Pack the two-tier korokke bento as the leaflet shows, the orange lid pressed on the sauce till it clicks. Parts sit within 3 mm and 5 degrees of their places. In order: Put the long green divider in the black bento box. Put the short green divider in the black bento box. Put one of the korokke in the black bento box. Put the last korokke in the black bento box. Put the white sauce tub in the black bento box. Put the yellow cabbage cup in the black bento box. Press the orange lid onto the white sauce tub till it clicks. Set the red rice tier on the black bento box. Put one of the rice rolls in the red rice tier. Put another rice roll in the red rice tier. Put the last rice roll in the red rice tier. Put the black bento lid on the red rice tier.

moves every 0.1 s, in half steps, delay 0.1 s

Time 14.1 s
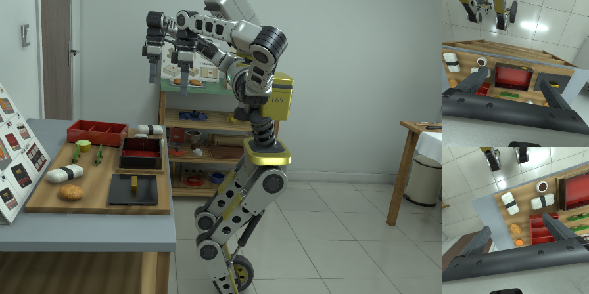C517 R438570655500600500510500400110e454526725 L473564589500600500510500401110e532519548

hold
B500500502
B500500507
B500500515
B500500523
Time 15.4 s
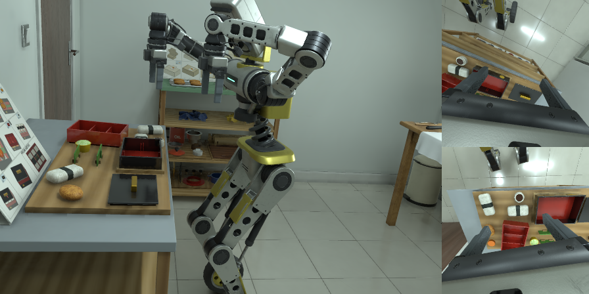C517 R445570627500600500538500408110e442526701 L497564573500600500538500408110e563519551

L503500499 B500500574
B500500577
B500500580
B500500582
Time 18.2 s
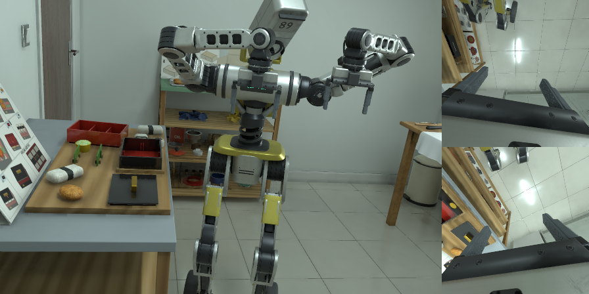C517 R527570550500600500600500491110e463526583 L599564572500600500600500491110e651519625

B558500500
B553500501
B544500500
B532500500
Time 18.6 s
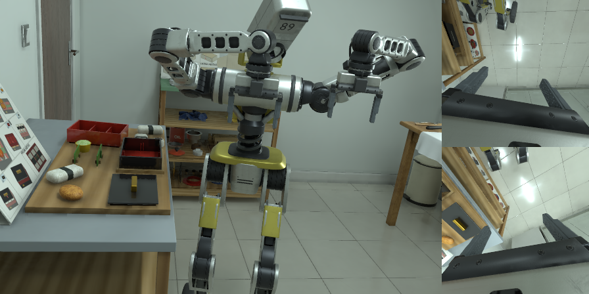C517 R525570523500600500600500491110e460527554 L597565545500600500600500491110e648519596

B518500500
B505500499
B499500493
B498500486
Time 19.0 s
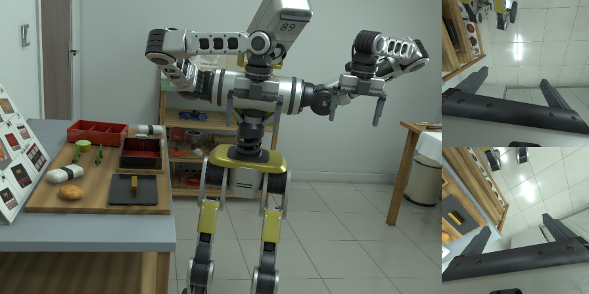C517 R524570519500600500600500490110e460527549 L596564540500600500600500490110e648519590

B500500477
B501500469
R497500501 L498500499 B501500462
B500500455
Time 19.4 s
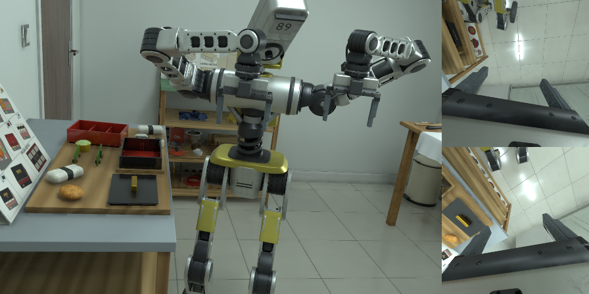C517 R515570521500600500598500481110e453527557 L589564535500600500598500481110e644519580

B500500448
B500500442
L498500499 B501500436
B500500431
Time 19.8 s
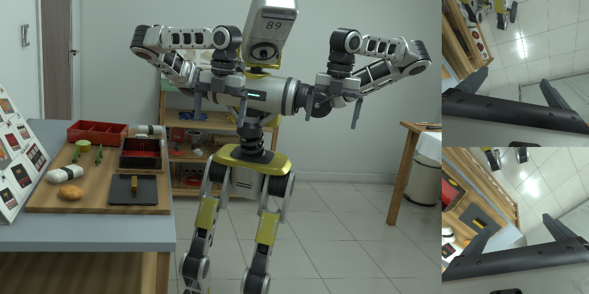C517 R500570525500600500594500467110e446527567 L575564528500600500594500467110e638518567

B500500427
B500500424
B500500421
R498500499 B500500419
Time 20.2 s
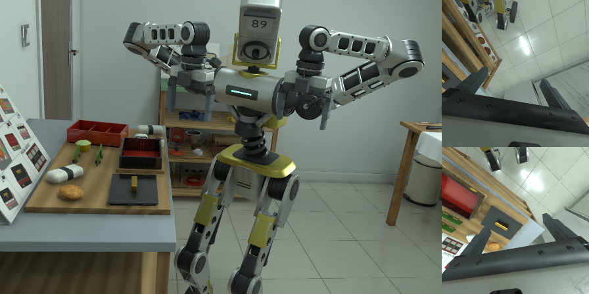C517 R480570535500600500584500446110e436527588 L553564521500600500584500446110e624518545

B500500418
B500500418
B500500418
B500500419
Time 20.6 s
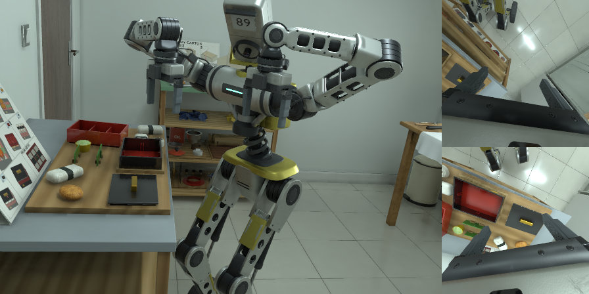C517 R460570551500600500568500427110e431527613 L528564519500600500569500427110e603518525

B500500421
B500500424
B500500428
B500500433
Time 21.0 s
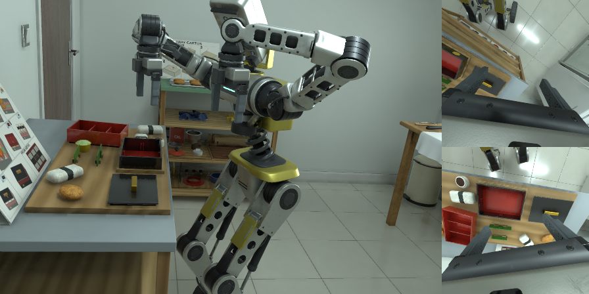C517 R446570570500600500549500413110e433527638 L504564523500600500549500413110e578518511

B500500438
B500500443
B500500449
B500500456
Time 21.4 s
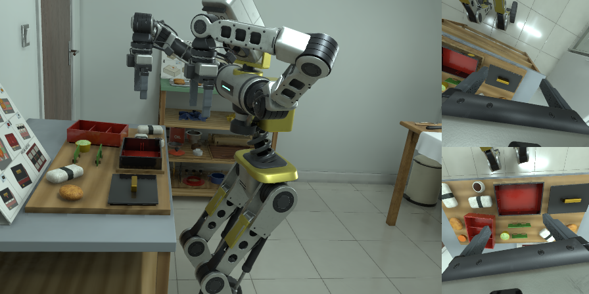C517 R438570587500600500532500405110e438527657 L487564530500600500532500405110e556518505

R501500498 B500500464
L501500498 B500500471
B500500479
B500500487
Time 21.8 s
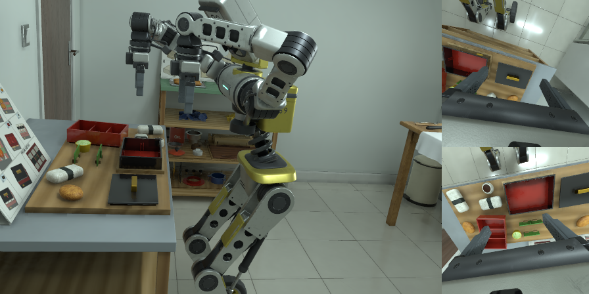C517 R435570598500600500522500402110e444527669 L478564536500600500522500402110e541518503

R501500498 L503500499
hold
hold
hold
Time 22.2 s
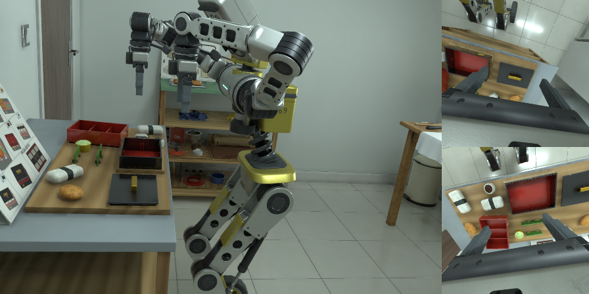C517 R435570599500600500521500402110e444527669 L477564536500600500521500402110e540519503

hold
R498502503500504500468
R493508510500510500500
R484518528502524501500
R477526542502540501500
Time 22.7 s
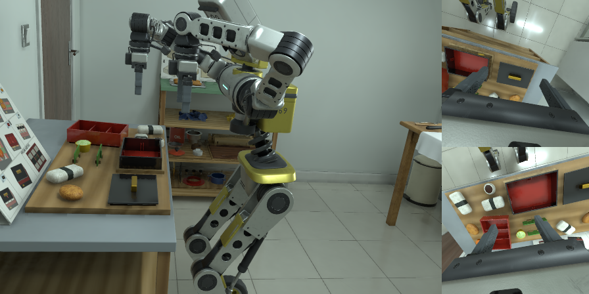C517 R434571600500600500515500401078e444527670 L477564536500600500521500402110e540519503

R470534552502550501500
R466538559503556502500
R465540561503558502500
R467540562503558502500e504508545
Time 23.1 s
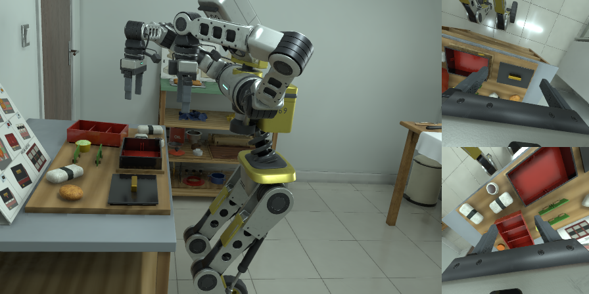C517 R426580614499600502471502404078e443530682 L477564536500600500521500402110e540519502

R467540562503558502500e506508542
R465538561503558502500e506510542
R465540561502556504500
R465540561504556505500
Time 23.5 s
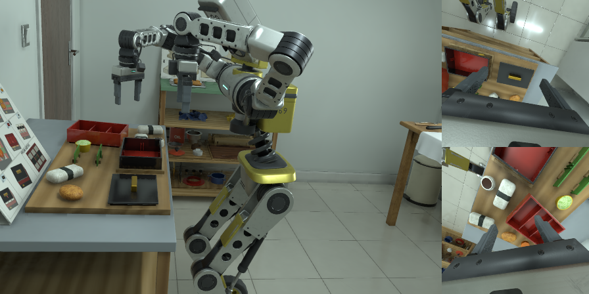C517 R420587625499600505437503422078e444531690 L477564536500600500521500402110e540519503

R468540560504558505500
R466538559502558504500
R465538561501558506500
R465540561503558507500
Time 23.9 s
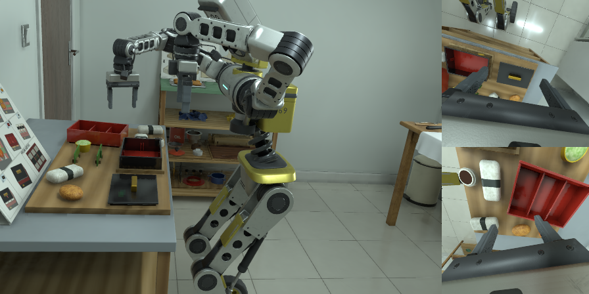C517 R412596638498600507410502457078e445535698 L477564536500600500521500402110e540519502

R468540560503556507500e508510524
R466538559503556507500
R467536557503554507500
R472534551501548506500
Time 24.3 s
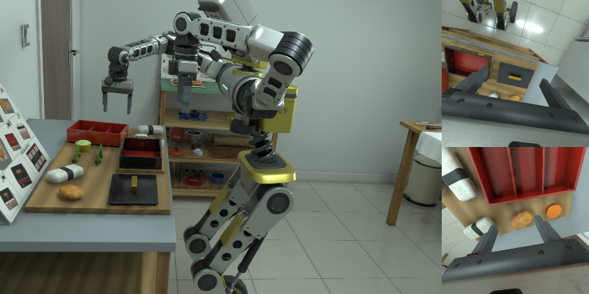C517 R404606653498599511400497504078e447539705 L477564536500600500521500402110e540519502

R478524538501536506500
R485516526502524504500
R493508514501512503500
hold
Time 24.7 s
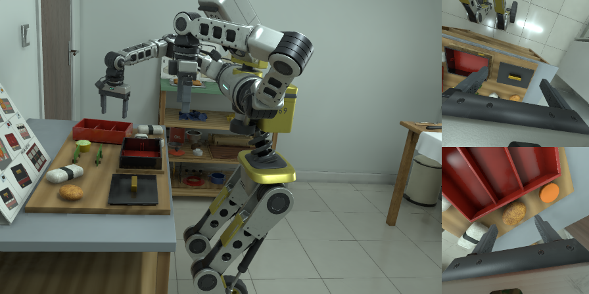C517 R400610659497599512403494524078e447541707 L477564536500600500521500402110e540519503

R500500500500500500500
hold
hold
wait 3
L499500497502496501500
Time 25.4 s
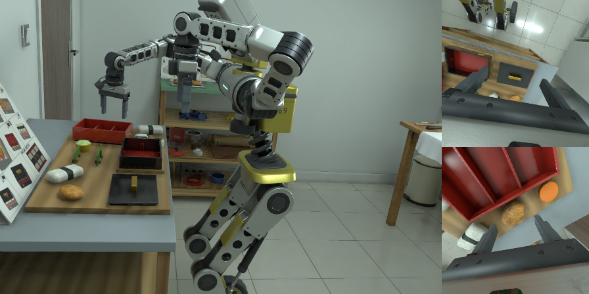C517 R400610659497599512403494524078e447541707 L477564536500600500521500402110e540519503

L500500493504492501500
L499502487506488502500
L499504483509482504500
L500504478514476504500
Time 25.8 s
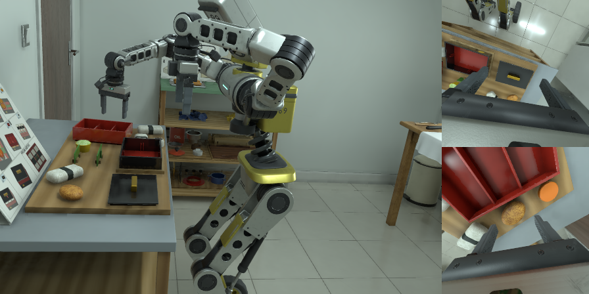C517 R400610659497599512403494524078e447541707 L477565534499600503528504404110e541521501

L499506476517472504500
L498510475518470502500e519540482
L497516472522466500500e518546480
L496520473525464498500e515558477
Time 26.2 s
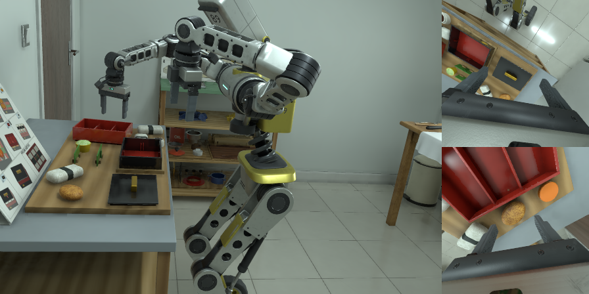C517 R400610659497599512403494524078e447541707 L477566529494599516548517414110e545529497

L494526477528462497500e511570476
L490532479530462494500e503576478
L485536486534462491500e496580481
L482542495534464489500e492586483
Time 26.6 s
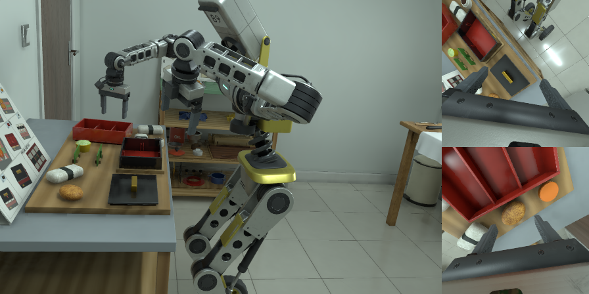C517 R400610659497599512403494524078e447541707 L475573524490593536571532437110e547544492

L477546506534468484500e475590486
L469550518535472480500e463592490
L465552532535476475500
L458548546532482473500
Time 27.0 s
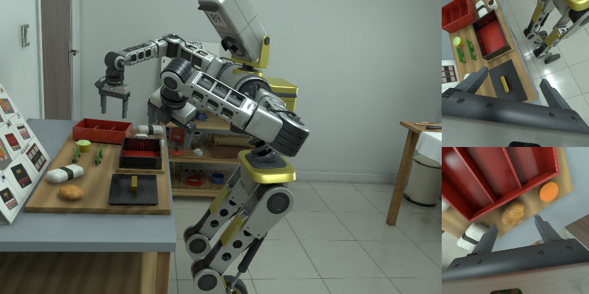C517 R400610659497599512403494524078e447541707 L469583526490581557587535465110e542564489

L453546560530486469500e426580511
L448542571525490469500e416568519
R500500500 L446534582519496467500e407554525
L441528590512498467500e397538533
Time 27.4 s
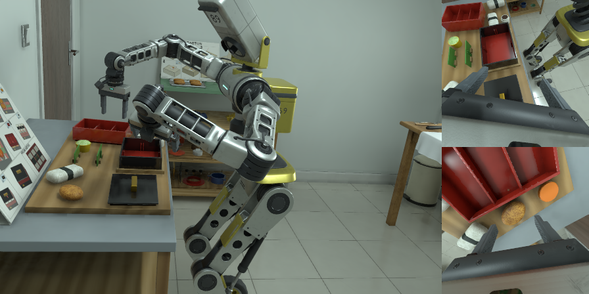C517 R400610659497599512403494524078e447541707 L459593540502568573596519480110e526581491

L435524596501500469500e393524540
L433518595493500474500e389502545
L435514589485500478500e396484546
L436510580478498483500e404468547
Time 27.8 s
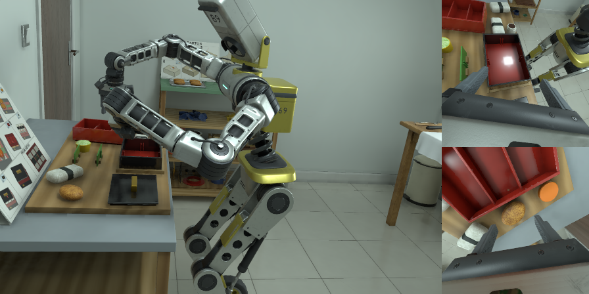C517 R400610659497599512403494524078e447541707 L443598563519568571598494479110e497585502

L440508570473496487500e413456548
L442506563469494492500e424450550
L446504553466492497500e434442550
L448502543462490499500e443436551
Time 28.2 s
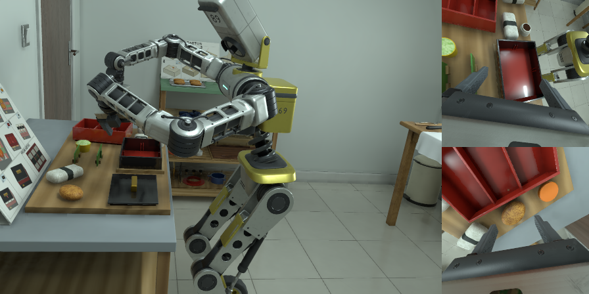C517 R400610659497599512403494524078e447541707 L431599576523579557597483484110e482578511

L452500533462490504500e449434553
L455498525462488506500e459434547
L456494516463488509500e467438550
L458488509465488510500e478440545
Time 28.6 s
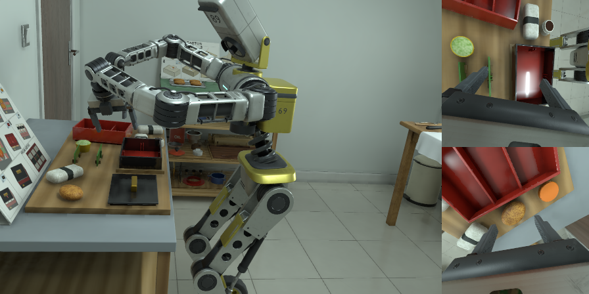C517 R400610659497599512403494524078e447542707 L421599582518592534598482498110e471563522

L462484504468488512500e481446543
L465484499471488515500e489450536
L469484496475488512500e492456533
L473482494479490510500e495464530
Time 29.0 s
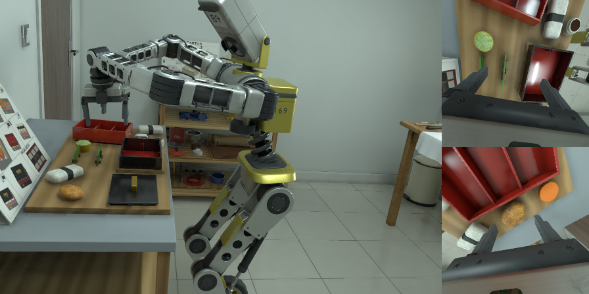C517 R400610659497599512403494524078e447541707 L412595583506599510599493511110e466549534

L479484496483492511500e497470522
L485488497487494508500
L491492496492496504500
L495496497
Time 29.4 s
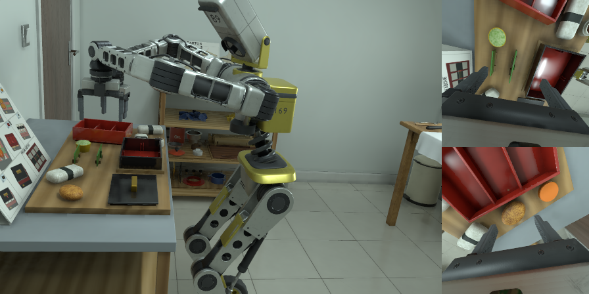C517 R400610659497599512403494524078e447541707 L408593582500600500599500516110e465544538

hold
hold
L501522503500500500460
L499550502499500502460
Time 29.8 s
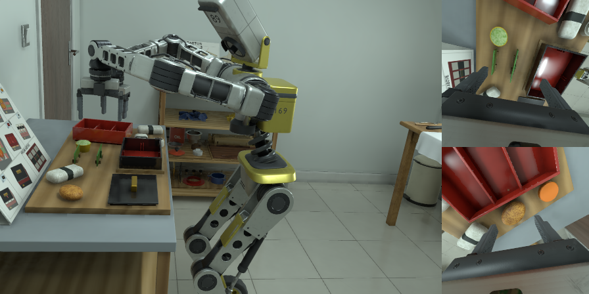C517 R400610659497599512403494524078e447541707 L408593582500600500599500516107e465544538

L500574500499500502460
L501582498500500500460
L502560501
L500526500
